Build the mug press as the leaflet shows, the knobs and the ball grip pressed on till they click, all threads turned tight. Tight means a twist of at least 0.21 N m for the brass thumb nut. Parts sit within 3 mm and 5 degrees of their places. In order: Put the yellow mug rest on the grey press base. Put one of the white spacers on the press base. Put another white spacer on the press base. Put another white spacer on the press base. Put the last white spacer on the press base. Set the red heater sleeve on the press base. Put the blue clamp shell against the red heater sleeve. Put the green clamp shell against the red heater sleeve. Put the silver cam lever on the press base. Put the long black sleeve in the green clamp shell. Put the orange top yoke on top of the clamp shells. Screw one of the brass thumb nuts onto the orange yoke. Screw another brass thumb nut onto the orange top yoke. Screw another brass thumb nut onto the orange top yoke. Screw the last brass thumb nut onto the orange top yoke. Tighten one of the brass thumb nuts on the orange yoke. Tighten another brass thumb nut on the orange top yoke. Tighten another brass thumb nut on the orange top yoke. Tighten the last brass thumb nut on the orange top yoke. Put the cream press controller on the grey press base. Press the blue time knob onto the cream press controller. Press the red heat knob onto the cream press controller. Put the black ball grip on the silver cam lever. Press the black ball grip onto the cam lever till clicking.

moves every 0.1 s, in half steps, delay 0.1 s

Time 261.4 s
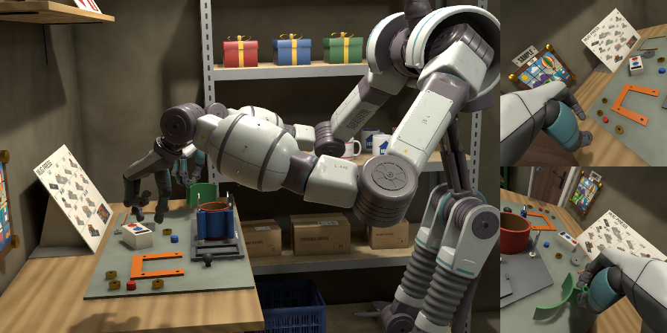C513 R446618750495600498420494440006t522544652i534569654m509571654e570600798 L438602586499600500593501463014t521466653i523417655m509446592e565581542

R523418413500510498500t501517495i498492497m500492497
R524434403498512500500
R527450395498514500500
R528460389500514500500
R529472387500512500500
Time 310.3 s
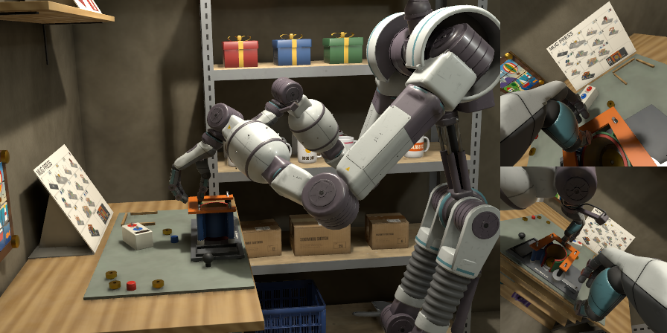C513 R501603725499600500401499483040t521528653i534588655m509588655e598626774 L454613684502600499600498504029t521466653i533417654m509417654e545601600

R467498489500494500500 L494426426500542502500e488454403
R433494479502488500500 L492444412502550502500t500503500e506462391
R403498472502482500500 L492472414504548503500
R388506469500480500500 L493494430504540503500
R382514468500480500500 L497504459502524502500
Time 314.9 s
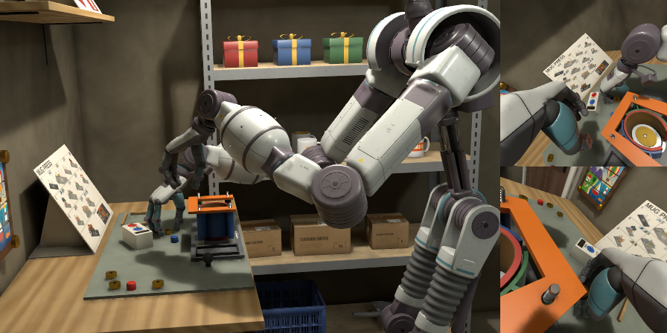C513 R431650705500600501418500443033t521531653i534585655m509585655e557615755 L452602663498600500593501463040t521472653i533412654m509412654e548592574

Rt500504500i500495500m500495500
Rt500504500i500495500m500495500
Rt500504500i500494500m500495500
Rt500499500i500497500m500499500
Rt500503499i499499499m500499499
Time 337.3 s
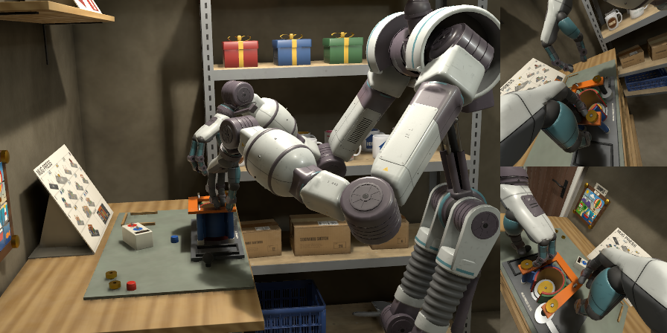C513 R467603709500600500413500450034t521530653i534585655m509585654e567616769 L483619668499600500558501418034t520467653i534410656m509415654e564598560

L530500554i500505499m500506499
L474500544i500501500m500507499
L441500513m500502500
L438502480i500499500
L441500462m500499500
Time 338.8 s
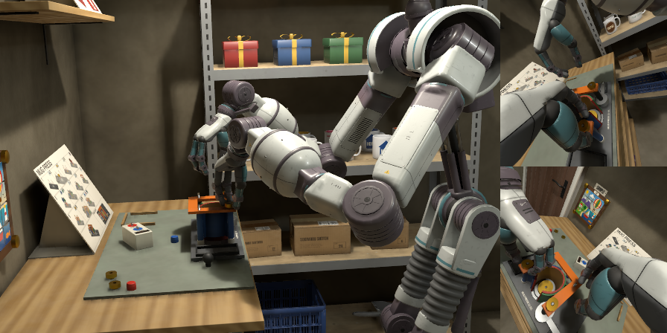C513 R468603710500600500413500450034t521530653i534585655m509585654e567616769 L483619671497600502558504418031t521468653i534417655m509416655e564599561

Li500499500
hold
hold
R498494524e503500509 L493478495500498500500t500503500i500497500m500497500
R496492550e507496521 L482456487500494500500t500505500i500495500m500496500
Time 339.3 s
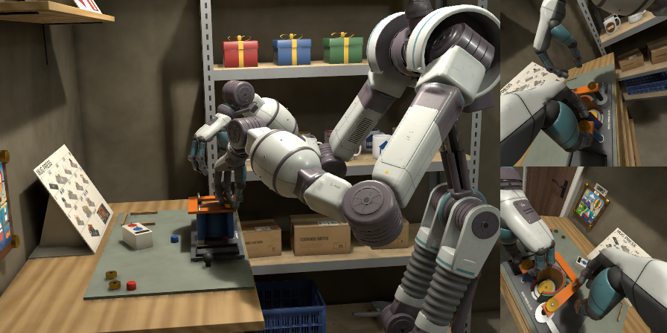C513 R468603710500600500413500450034t521530653i534585655m509585654e567616769 L483619671497600503558504418031t521468653i533417655m509416655e564599561

R494496564 L447450467500480500500
R495508558 L416466446500468500500
R496510534 L394482430498460498500
R498504512 L387492425498458500500
L385500424498456500500
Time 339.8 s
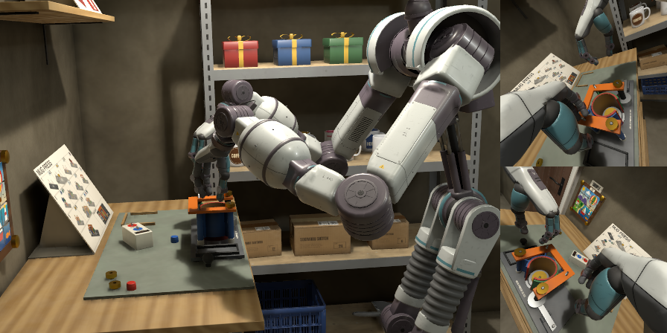C513 R467603722500600500413500450034t521530653i534585655m509585654e570615775 L465610659498600502575503434040t521473653i534412655m509412655e557594562

L387508423498456500500
L389514425498456500500
L388520427498456502500
L390528427498458502500e469486525
L392536428498458502500e469486529
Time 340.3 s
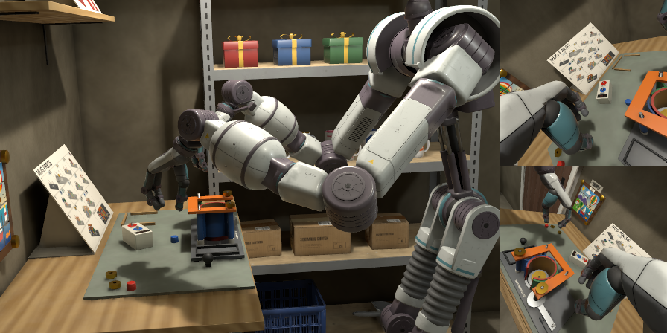C513 R467603722500600500413500450034t521530653i534585655m509585654e570615775 L439612642499600501593501464040t521473653i534412655m509412655e552591566

L394548428498460502500e468488535
R500500500 L397560434498460502500e467492543
L408576440498464502500e470496548
L421588449498470502500e475500551
L447594465497480504500e487506542
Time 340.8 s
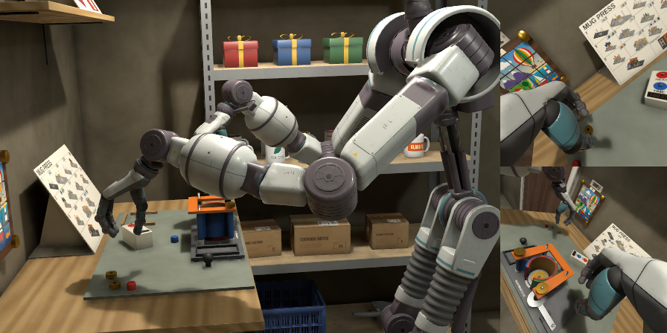C513 R466603722500600500413500450034t521530653i534585655m509585654e570615775 L411628623501600501600499500040t521473653i534412655m509412655e541588579

L471588479497488504500e495512532
L489558490
hold
L500500502
hold
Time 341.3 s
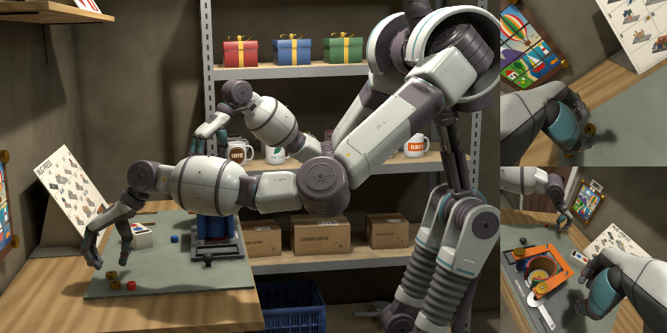C513 R466602722500600500413500450034t521530653i534585655m509585654e570615775 L405641619500600500600500508040t521473653i534412655m509412655e540589583

hold
hold
L500516498
L502532498
L504540499
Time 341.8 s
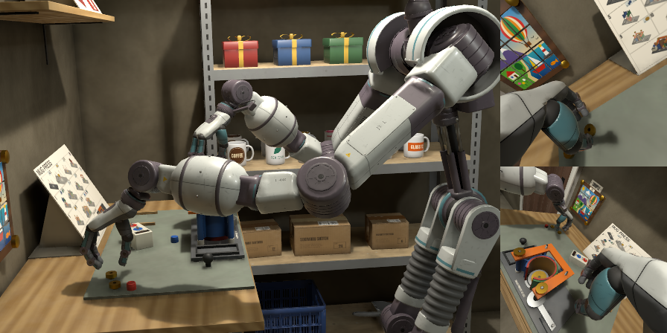C513 R466603722500600500413500450034t521530653i534585655m509585654e570615775 L405642619499600500600501508040t521473653i534412655m509412655e541589583

L500532500
L500520500
hold
hold
hold
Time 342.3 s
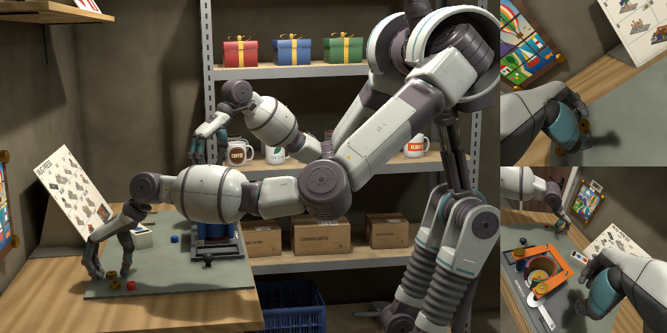C513 R466603722500600500413500450034t521530653i534585655m509585654e570615775 L405649619499600500600501508040t521473653i534412655m509412655e541591585

Lt500494500i500503500m500504500
Lt500493500i500505500m500505500
Lt500493500m500505500
Lt500495500i500505500m500505500
Lt500496500i500505500m500505500
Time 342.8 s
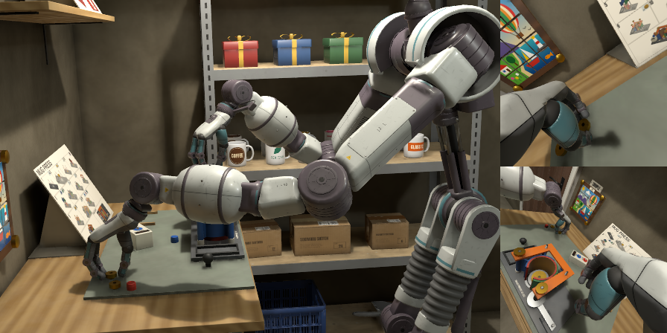C513 R466603722500600500413500450034t521530653i534585655m509585654e570615775 L405649619499600500600501508028t521466653i534416655m509417655e541591585

Lt500496500i500505500m500505500
Lt500500499i500505500m500501500
Li500505500
Li500502500
Lt500494499m500503499
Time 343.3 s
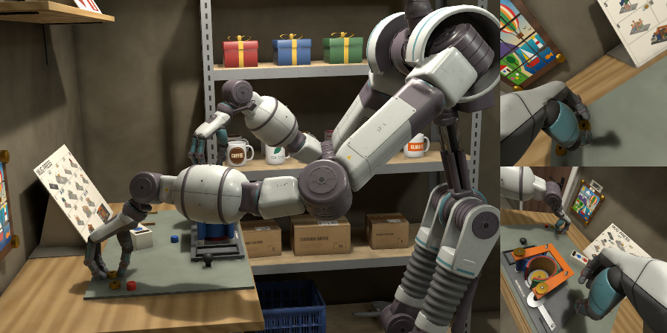C513 R466603722500600500413500450034t521530653i534585655m509585654e570615775 L405649619499600500600501508023t521465653i534423655m509420655e541591585

Lt501492499i500500499m500504499
Lt501494499m500503499
L500486500
L502462502i499502500
L509430510500504500500
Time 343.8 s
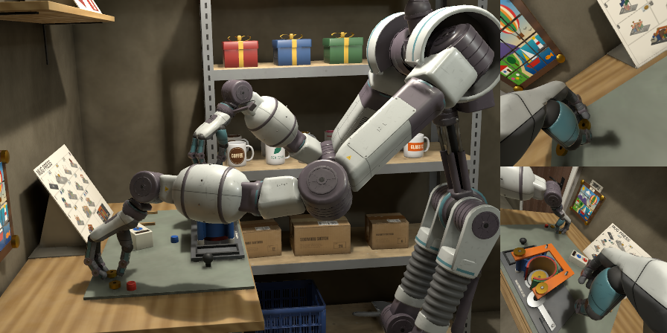C513 R466603722500600500413500450034t521530653i534585655m509585654e570615775 L405646619499600500600501508021t522463653i534422654m509420655e541591584

L525406522500510500500
L542398539500516500500t500495499i500503499m500504499e508488461
L560406554500524500500t500494499
L574422567500530498500t500493499i500503499m500504498
L585438577500534498500
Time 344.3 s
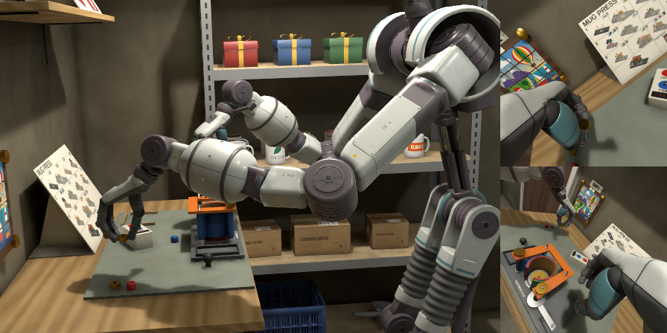C513 R466603722500600500413500450034t521530653i534585655m509585654e570615775 L415625628498600499600502494021t522463653i534423655m509421655e544589577

L588450583500538498500
L592460584500538498500
L593468586501538496500
L597476587501540496500
L595482589500540498500e510506491
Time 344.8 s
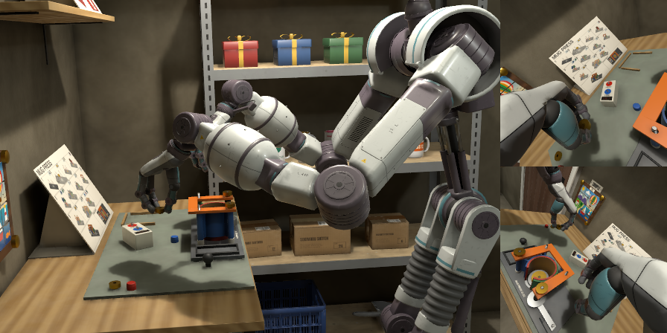C513 R466603722500600500413500450034t521530653i534585655m509585654e570615775 L441613651498600499592502460021t522463653i534423655m509421654e550593571

L595490587500540498500
L584498579501536496500
L568504564503528496500
L544506542502518498500
L521506520502510498500
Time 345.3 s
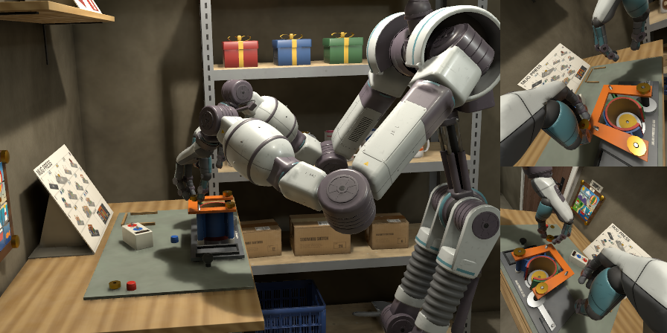C513 R466603722500600500413500450034t521530653i534585655m509585654e570615775 L460612668498600499577501437021t522463653i534423655m509421654e552595571

hold
hold
hold
L498502500502500498500
L498506500503500496500
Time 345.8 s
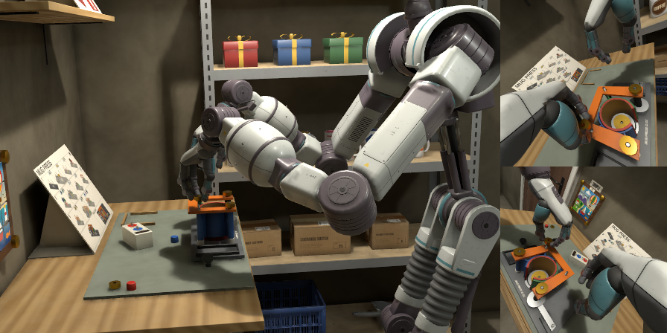C513 R466603722500600500413500450034t521530653i534585655m509585654e570615775 L460613669499600500576501436021t522463653i534423655m509421654e552595571

L498510500503500496500
L498512500503500496500
L500514500
L500514500
L502518500
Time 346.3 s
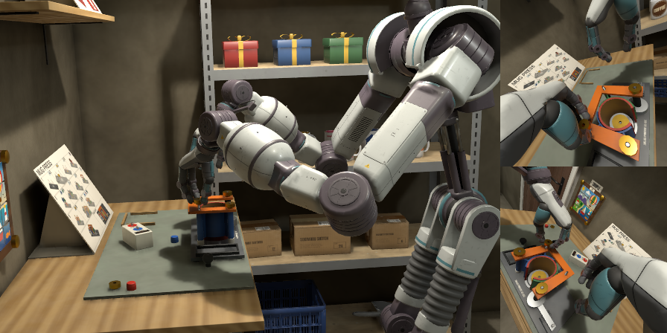C513 R466603722500600500413500450034t521530653i534585655m509585654e570615775 L460615669501600502576500435021t522463653i534423655m509421654e553596571

L500522498
L500518500
L500506500
hold
hold
L488500510498500502500t500495499m500502500
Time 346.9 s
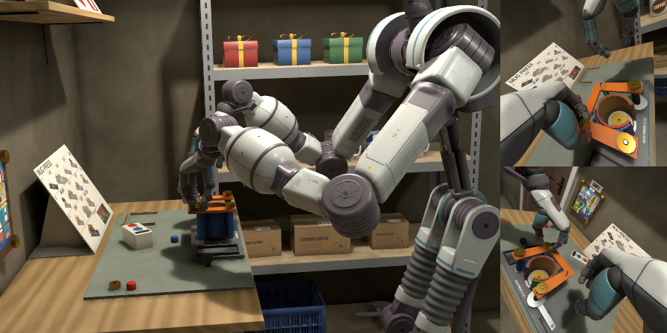C513 R467603722500600500413500450034t521530653i534585655m509585654e570615775 L460619669501600502576500436020t522463653i534423654m509421654e554597571

L475498514495500505500t500498500i500501500m500501500
L460496497t500499500i500499500m500499500
L454500472i500497500m500497500
L478502448t499492498
L517500444t500496499i500498500m500498500
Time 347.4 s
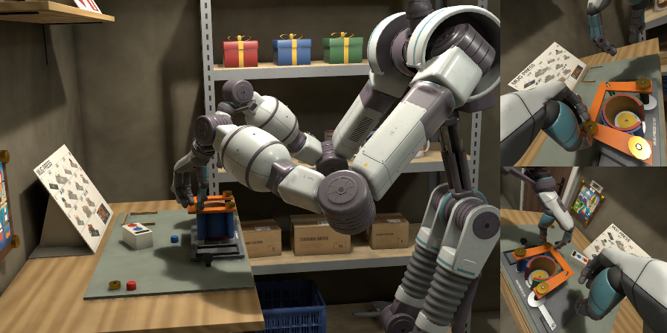C513 R467602722500600500413500450034t521530653i534585655m509585654e570615775 L454618668499600500576500436027t521469655i534423654m509421654e551595573

L549498486t500503499i500495500m500495500
L560496540t500503500m500496501
L565500576
L567504586
L520502564i500507499m501505499
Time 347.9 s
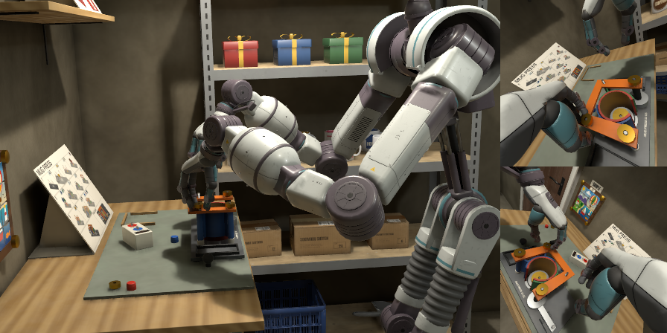C513 R466603722500600500413500450034t521530653i534585655m509585654e570615775 L464618670498600500577502436036t521468653i534414655m509409656e556599571

L466502537i500501500m500507498
L438498496m500502499
L445504463
L452502445m500499500
L455500442t492497499
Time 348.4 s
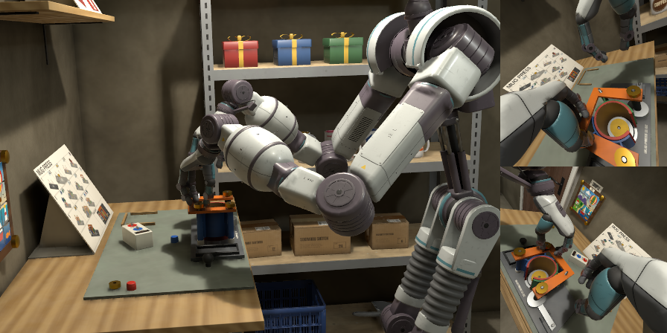C513 R466603722500600500413500450034t521530653i534585655m509585654e570615775 L458618673500600500576500436036t530474654i534417654m509417654e551597574

L479502434t489490498
L516502442t495491498
L547504487t500498499e528504468
L560498544t502500500
L565498574
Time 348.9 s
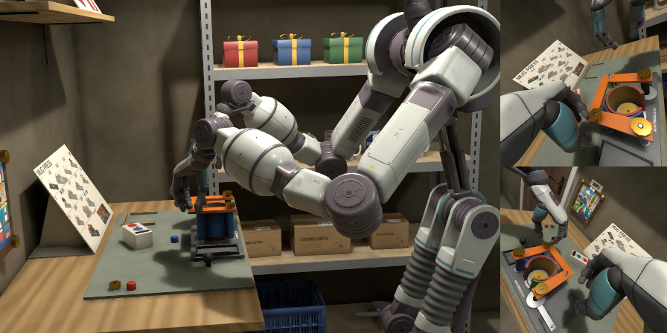C513 R466603722500600500413500450034t521530653i534585655m509585654e570615775 L458619661499600500577501436030t519466653i534417654m509416654e556596567

L564502579t501501501
L518502562i500505499m500506499
L464500537i500501500m500507498
L438498496m500502500
L447502463
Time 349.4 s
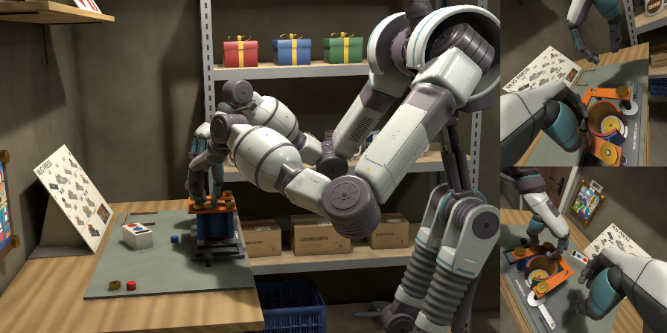C513 R467602722500600500413500450034t521530653i534585655m509585654e570615775 L464618676499600500577501436031t521468653i534417654m509416654e553599575

L454504446m500499500
L455502440t492497499
L479502434t489490498
L516502442t494490498
L545502487t500498499
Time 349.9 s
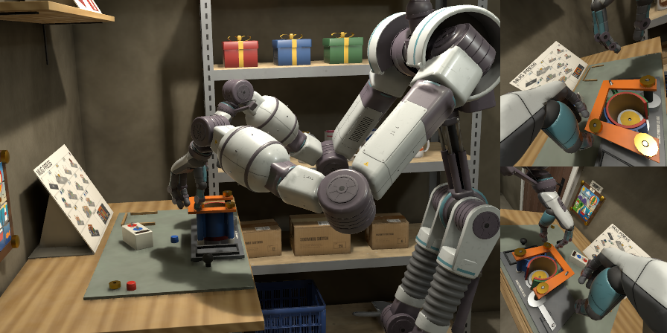C513 R467602722500600500413500450034t521530653i534585655m509585654e570615775 L454618665499600500577501436032t521469653i534416654m509416654e552595571

L558498542t502501500
L565498576
L566502580
L518504562i500506499m501506499
L464502537i500501500m500507499
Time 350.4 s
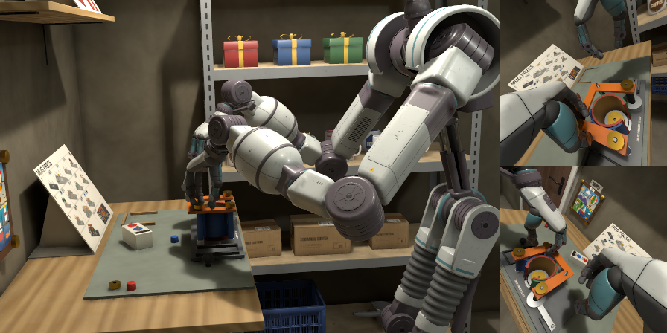C513 R466603722500600500413500450034t521530653i534585655m509585654e570615775 L466618672498600500577501436034t521467653i534416655m509411655e556599571

L438498496m500502500
L447502463
L454502446500500500500m500499500
L455500442t492497500
L479502434t489490499
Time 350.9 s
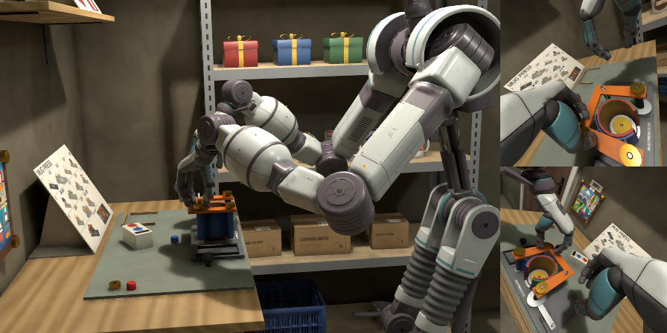C513 R467602722500600500413500450034t521530653i534585655m509585654e570615775 L456618670499600499577500436040t528477654i534417655m509417654e551596573

L516502442t494491499
L547504487t500498500
L558498544
L565498574t502501500
L564502577t501501500
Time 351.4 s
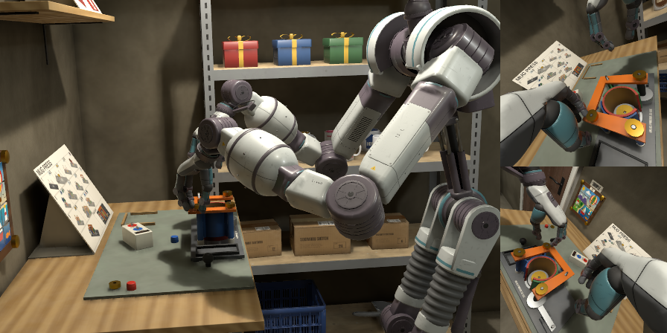C513 R466603721500600500413500450034t521530653i534585655m509585654e570615775 L460618664498600500577501436034t520467653i533409656m509416654e556597568

L518502562i500506499
L464500537i500501500m500507498e464488537
L440498496m500502500
L447502463
L454502448
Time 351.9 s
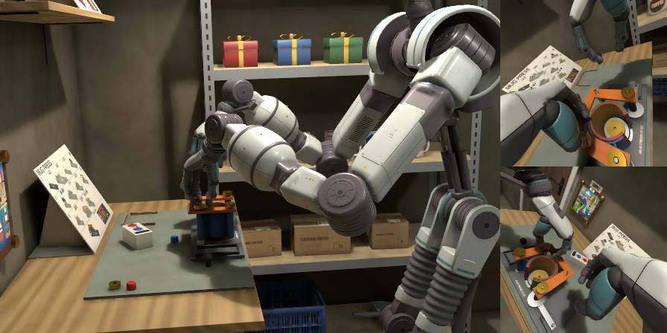C513 R467602722500600500413500450034t521530653i534585655m509585654e570615775 L461618676499600499576500435030t521467653i534417655m509417654e552597576

L453500440t493497499m500499500
L479502434t489490498
L516504442t494491498
L547504487t499498500
L552498539t502501501
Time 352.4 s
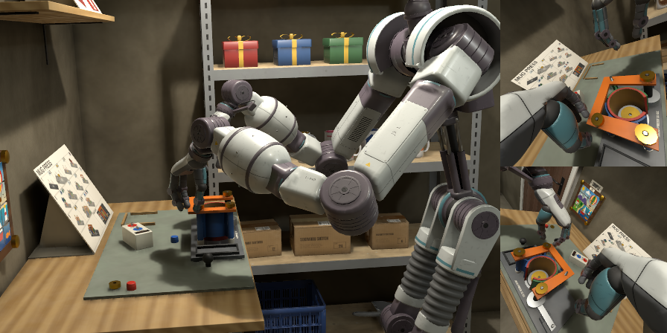C513 R466603722500600500413500450034t521530653i534585655m509585654e570615775 L455619661499600500577500436030t519467653i534417655m509416654e554595568

L533500556502500502500
L513504545503502505500
L497502518i500507499
Li500502500m500501500
Li500500499
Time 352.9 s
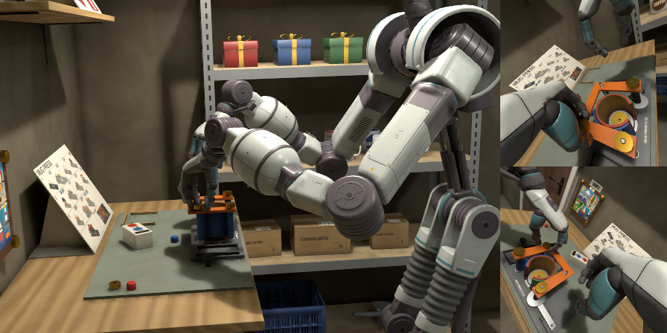C513 R467603722500600500413500450034t521530653i534585655m509585654e570615775 L461619669496600501576504436031t521468654i534417655m509415655e556598570

Li500499500
hold
hold
L500500502
L500500502
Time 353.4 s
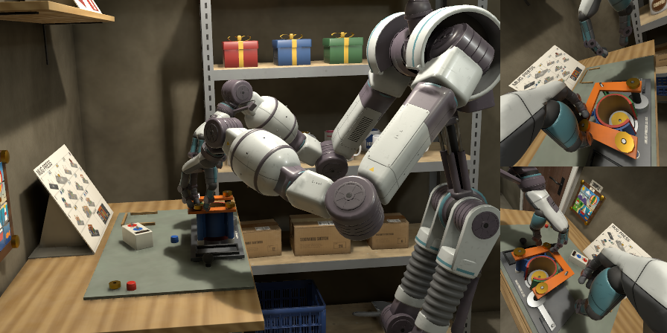C513 R466603722500600500413500450034t521530653i534585655m509585654e570615775 L461619669496600501576504436032t521468654i534416655m509416655e556598570

hold
hold
R497494528 L488486486500492500500i500499500m500499500
R494488560 L473472465500480500500t500504500i500496500m500496500
R494490588 L452468435500464500500
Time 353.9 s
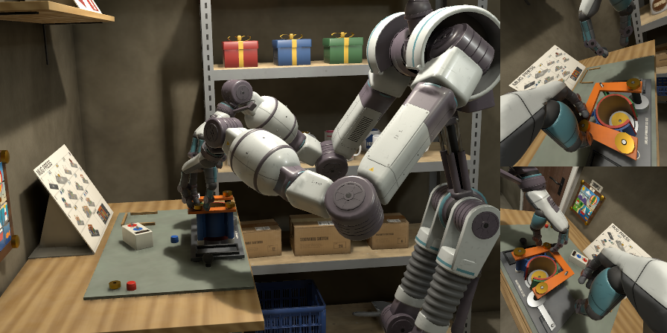C513 R466602725500600500413500450034t521530653i534585655m509585654e570614778 L459617668496600501579504439032t521468654i534416655m509416655e555597570

R492500598 L435480412500450498500i500497500m500497500
R493510590e524490536 L424490398500442498500
R493510570e520494526 L420496394498440498500
R496508538e512498514 L418506393498440500500
R498504514 L418514393498440500500
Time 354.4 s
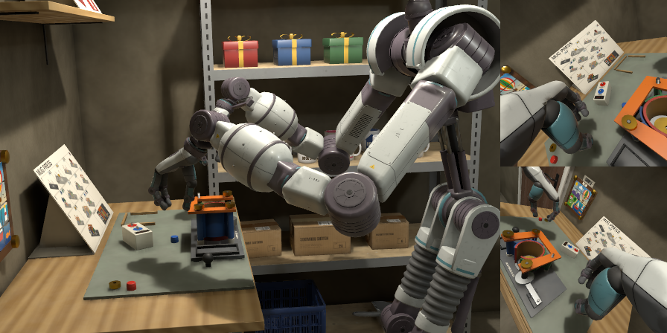C513 R464602746500600500413500450034t521530653i534585655m509585654e575611787 L442613644498600501598502480040t521472654i534412655m509412655e553595569

L422524394498440500500
L422528394498440500500
L424540398498442500500e474488522
L425550402498444500500
L434570410496450499500
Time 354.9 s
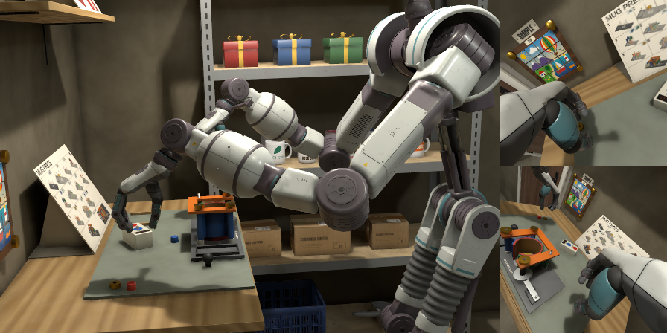C513 R464603747500600500413500450034t521530653i534585655m509585654e575611787 L422621618500600501595500531040t521472654i534412655m509412655e547593575

L442584422496456501500
L460590445496470501500
L479582470498482502500
L494552489
L498522498
